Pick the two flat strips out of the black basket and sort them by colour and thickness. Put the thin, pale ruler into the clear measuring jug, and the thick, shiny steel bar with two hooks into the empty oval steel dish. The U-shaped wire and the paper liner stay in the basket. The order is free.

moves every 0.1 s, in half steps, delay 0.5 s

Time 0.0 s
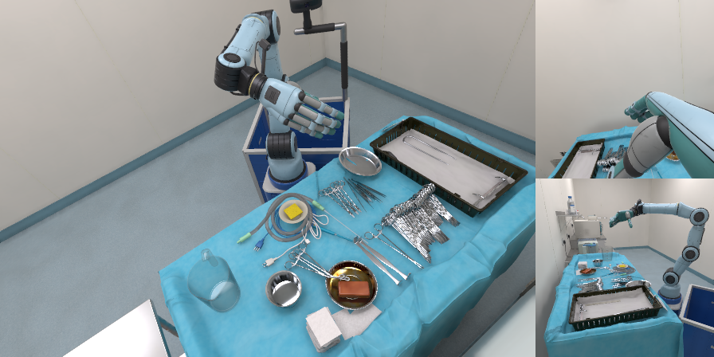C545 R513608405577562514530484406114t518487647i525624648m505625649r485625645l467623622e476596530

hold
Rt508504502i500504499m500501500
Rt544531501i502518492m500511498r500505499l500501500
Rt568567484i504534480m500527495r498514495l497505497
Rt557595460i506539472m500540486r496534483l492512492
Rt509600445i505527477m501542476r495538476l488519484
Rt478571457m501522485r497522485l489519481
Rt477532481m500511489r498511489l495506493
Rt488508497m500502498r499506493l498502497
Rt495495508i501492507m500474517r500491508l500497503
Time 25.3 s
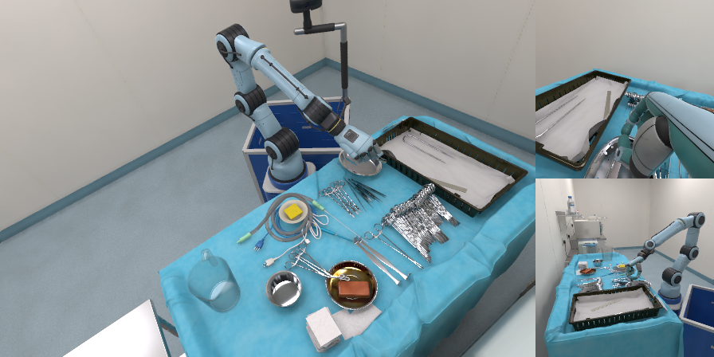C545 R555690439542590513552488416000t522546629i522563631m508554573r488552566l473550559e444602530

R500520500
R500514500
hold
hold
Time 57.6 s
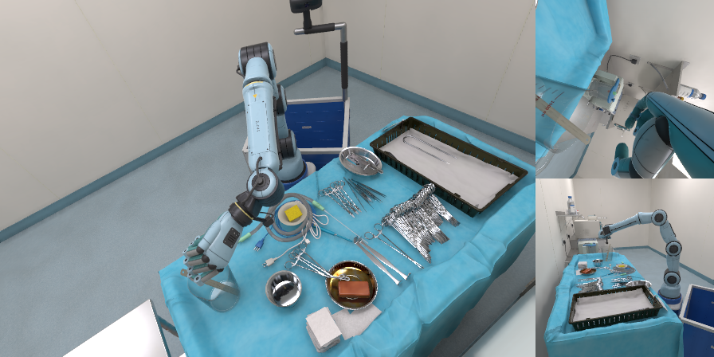C545 R419648332407536504495500400018t520531628i520581629m507552588r488548579l474546571e471598466

hold
hold
hold
hold
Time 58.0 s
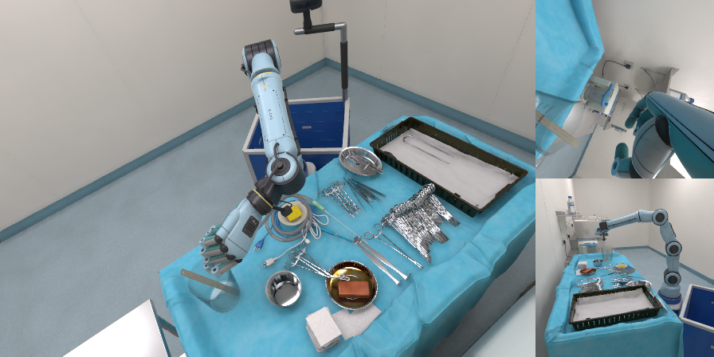C545 R432640331407536504496500400018t520531628i520581629m507552588r488548579l474546571e474597466

hold
hold
hold
hold
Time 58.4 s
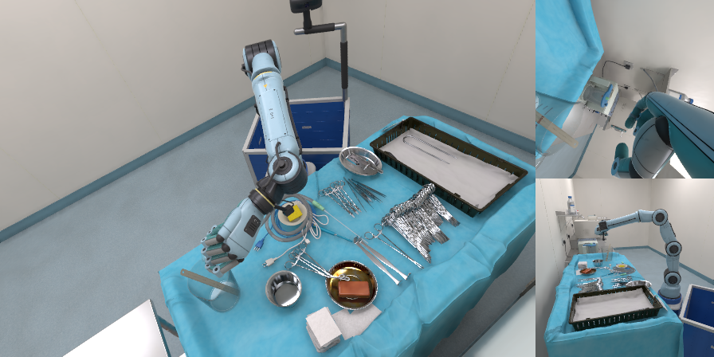C545 R432640331407536504495500400018t520531628i520581629m507552588r488548579l474546571e474597466

hold
hold
hold
hold
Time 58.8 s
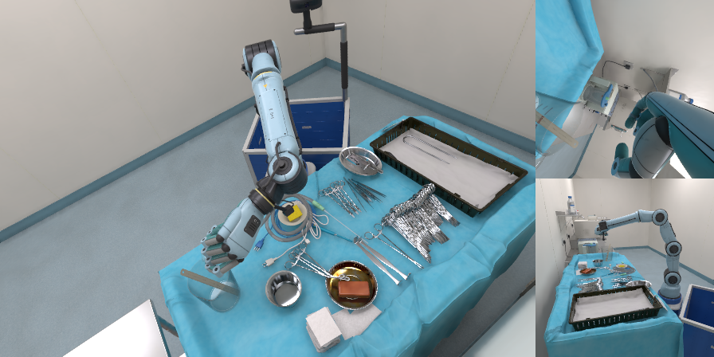C545 R432640331407536504495500400018t520531628i520581629m507552588r488548579l474546571e474597466

done
